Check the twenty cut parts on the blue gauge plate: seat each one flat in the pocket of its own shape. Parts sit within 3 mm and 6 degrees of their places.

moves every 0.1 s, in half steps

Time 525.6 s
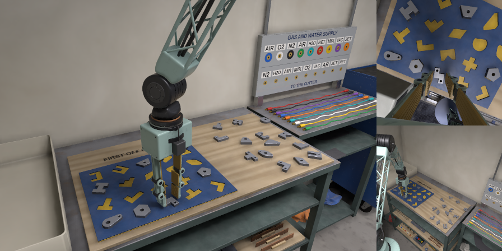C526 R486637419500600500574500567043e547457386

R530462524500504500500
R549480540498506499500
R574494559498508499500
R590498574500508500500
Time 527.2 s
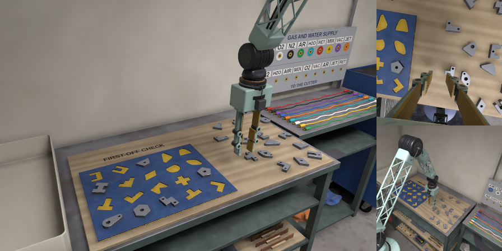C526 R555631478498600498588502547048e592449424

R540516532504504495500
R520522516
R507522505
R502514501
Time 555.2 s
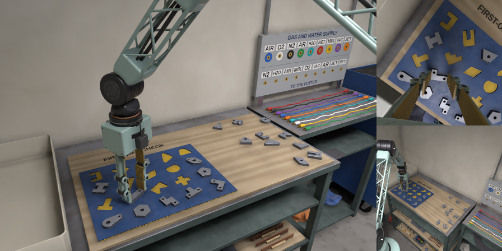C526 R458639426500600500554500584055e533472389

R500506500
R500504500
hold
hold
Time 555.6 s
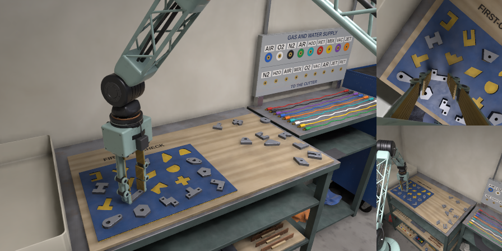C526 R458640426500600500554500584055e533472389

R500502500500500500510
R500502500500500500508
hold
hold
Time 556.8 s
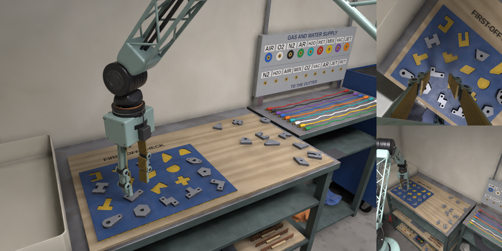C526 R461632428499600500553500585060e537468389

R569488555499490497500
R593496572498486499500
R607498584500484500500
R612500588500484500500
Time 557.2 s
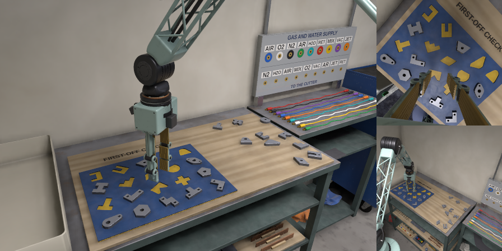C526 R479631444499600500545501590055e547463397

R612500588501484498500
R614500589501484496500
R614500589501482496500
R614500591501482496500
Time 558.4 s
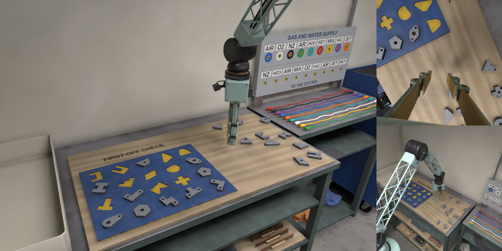C526 R547631501499600499510501599055e587459433

R599502579503486497500
R582504566503488497500
R558508545503492497500
R532520529503496497500
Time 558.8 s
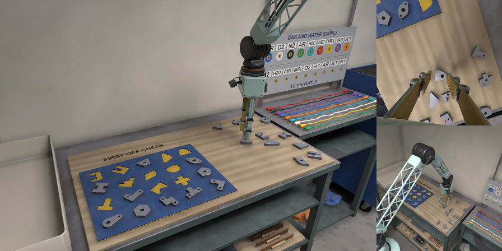C526 R562633514499600499503501600055e597462441

R512524513503498497500
R503520503
R500510500
hold
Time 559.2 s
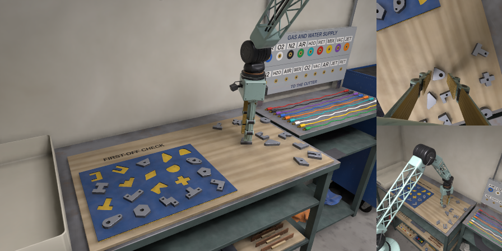C526 R563636515500600500502500600055e597464443

hold
R500508500
R500518500
R500524500
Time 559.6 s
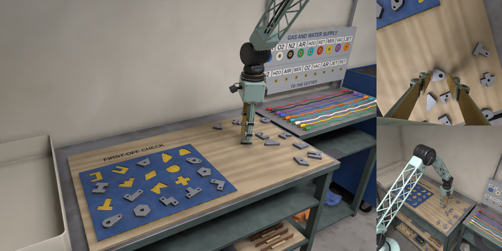C526 R563638515500600500502500600055e596465444

R500520500
R501514498
R500508500500498500481
hold
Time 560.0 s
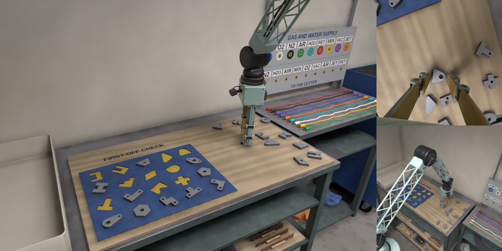C526 R563641515500600500501500600055e596467445

R500500500500500500500
hold
hold
hold
R500498500
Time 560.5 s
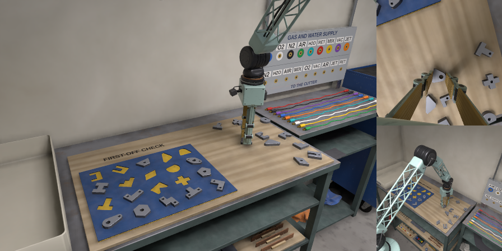C526 R563641515500600500501500600044e596467445

R500492500500500500490
R500482500
R496464499
R486452497500498500500
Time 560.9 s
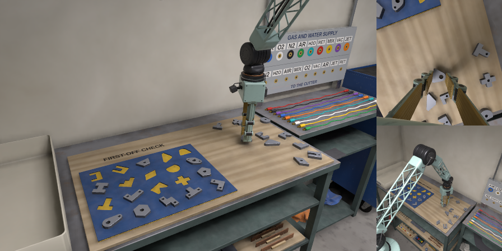C526 R562636515500600501501499600044e596465443

R463454491498492499500
R438470484498486499500
R409490475498482499500
R392498469500478500500
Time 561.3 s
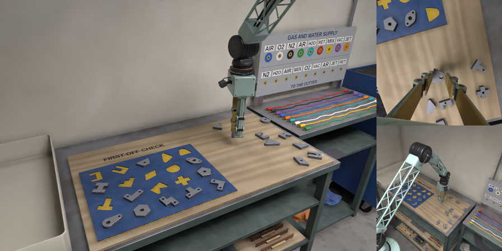C526 R549631510501600500491500600044e591463439

R378500466502476501500
R375500464501474503500
R374500466501474503500
R376500465499474504500
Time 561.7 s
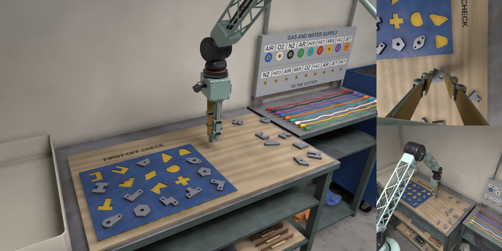C526 R523631502502600501473500596044e576466433

R378500466499474504500
R382500467499476504500
R399506473500480504500
R421516477500484504500
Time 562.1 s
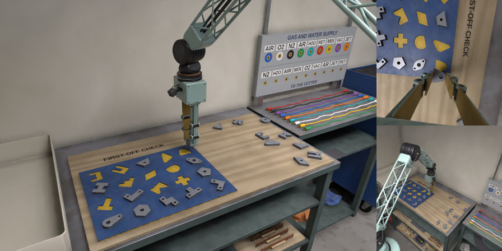C526 R501632495502600500458501591044e563472428

R452526486500490504500
R477530494
R494526500499498504500
R500514500
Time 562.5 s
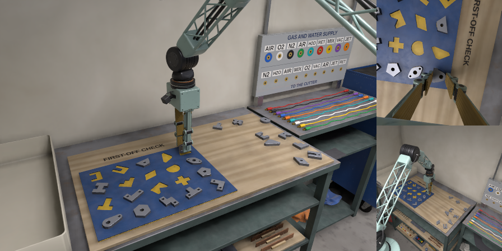C526 R496637494500600500455500589044e558476428

R502504501
hold
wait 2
R502502501
R503506499
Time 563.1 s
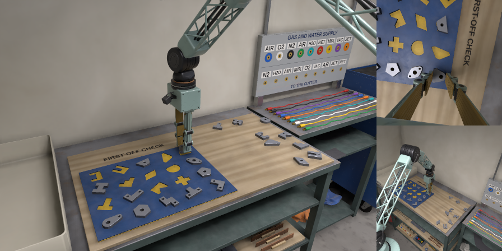C526 R496638494500600500455500589044e558477428

R503510499
R500510500
R499508502
R500506500
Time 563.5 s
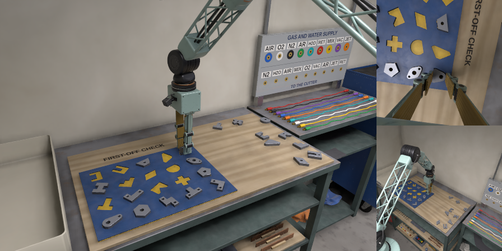C526 R497640494500600500455500589044e558478429

hold
hold
R500502500500500500510
R500502500500500500508
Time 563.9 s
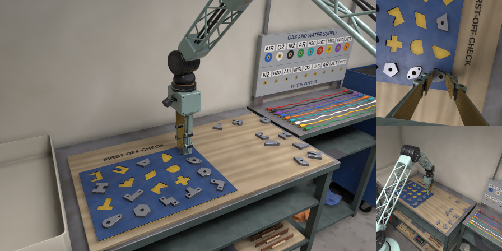C526 R497640494500600500455500589044e558478429

hold
hold
R500498500
R500492500
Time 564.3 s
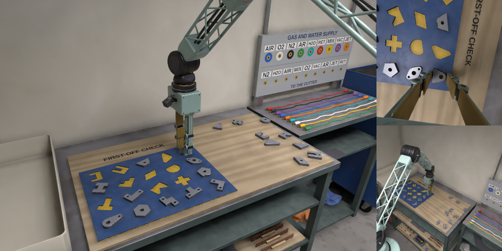C526 R497640494500600500455500589052e558478429

R502482501
R505466504
R511456510500500500510
R529462530
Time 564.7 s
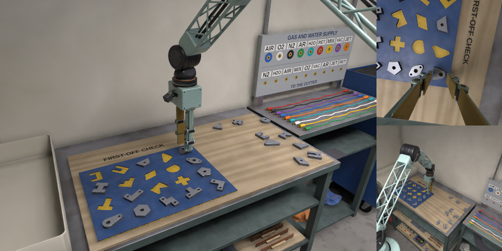C526 R498634494500600500455500589053e560474428

R550480548
R576498573
R592500587500502500500
R603500596
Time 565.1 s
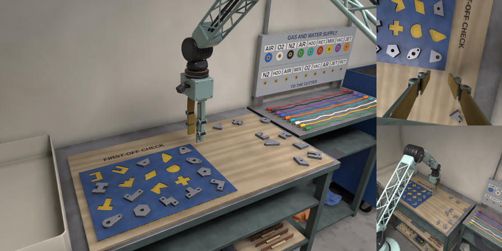C526 R511632508500600500455500589062e569474435

R605500598501502498500
R606502599501502498500
R606502601
R608500600
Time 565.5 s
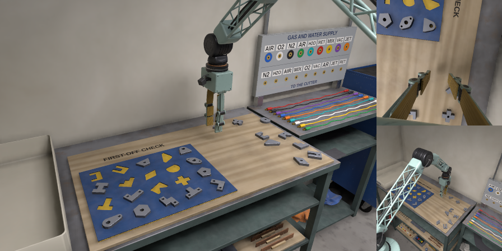C526 R532632529499600499456501590062e581479447

R606500601503502499500
R603502597
R598500594
R584502578
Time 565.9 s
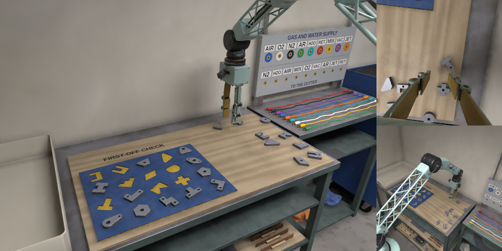C526 R552632550499600498457501590062e594486459

R565504562
R539514538
R518524520503502497500
R504522506
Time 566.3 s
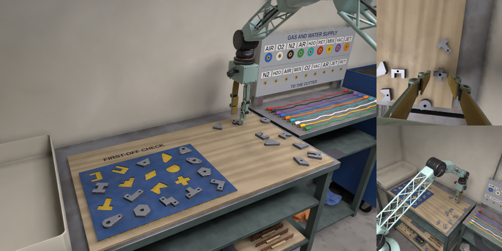C526 R562634559499600499457501590062e599491465

R499516502
hold
hold
hold
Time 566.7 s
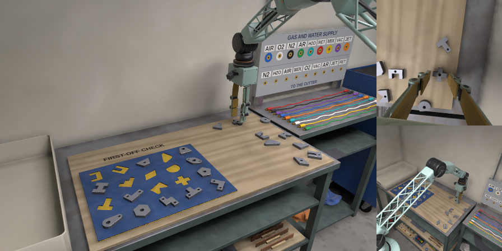C526 R562636560500600500458500591062e598492465

R500508500
R499518502
R497524501
R497520501
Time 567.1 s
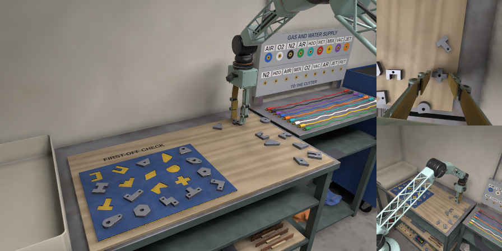C526 R562639560500600500458500591062e598494466

R500512500
R502506501502500501481
R500502500
hold
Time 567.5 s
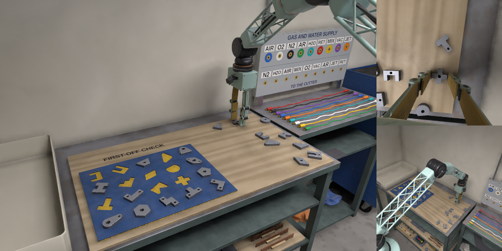C526 R562641560500600500458500591056e598494466

hold
hold
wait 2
R500494500
R500482500
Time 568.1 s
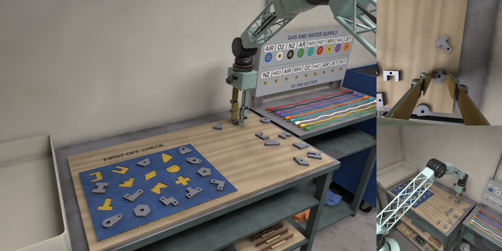C526 R562641560500600500458500591051e598494466

R498462495
R492448488
R478450466
R464466442498500499500
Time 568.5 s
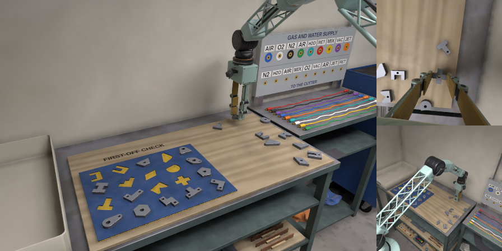C526 R560632557499600501458499591051e598487462

R448484417
R435494397
R429498386
R426498383496498499500
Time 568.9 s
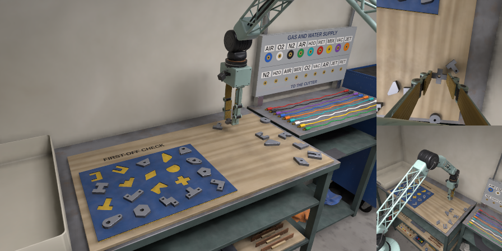C526 R548630537500600502458498591051e591476450

R426498383
R428500384496498500500
R428498384
R428498384
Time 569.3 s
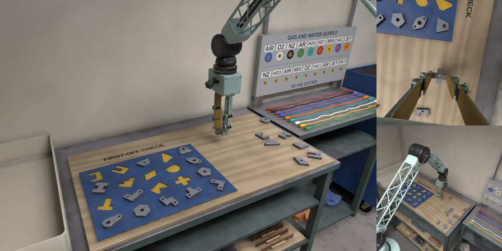C526 R534630512500600502457498590051e582467437

R426500383496498500500
R426500383
R426498383
R426498383
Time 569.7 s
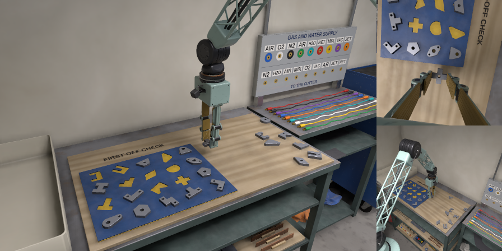C526 R520630488500600502456498590051e572461424

R426498383496498500500
R425500385
R426500388
R429504391
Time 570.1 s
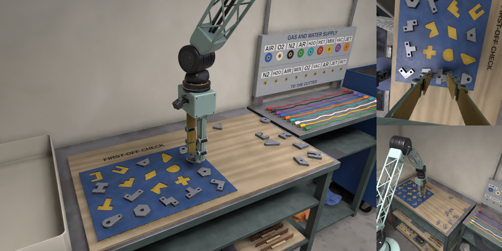C526 R506630464501600502455499589051e563457410

R441510406
R453520425
R470530455
R484532479
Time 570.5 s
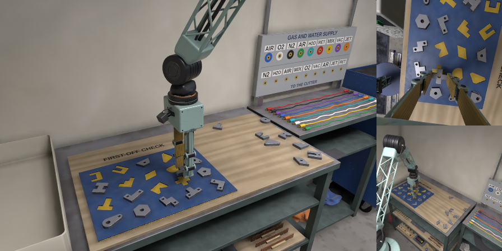C526 R497633447501600501455499589051e556458402

R494528493
R498516499
hold
hold
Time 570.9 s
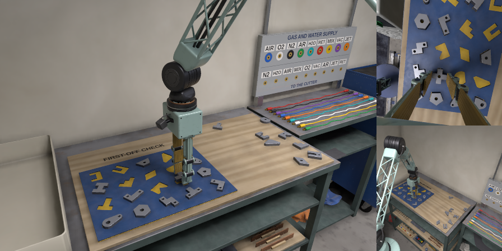C526 R496638447500600500455500589051e554460403

hold
R502502501500498500500
R502506501
R502510501
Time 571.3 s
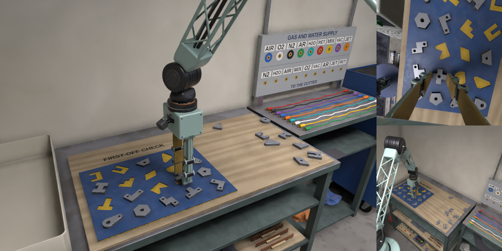C526 R496638447500600500454500589051e554460404

R501510498
R501508498
R500506500
hold
